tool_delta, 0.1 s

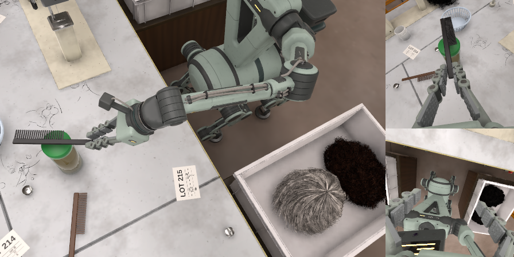R 15 550 803, 0 100 0, -48 0 88, 116. L -151 713 286, -70 71 -2, -3 0 100, 13. Camera 1676, 10 90 41, 99 -11 0

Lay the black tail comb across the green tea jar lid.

R500500500 L497500502500500500487
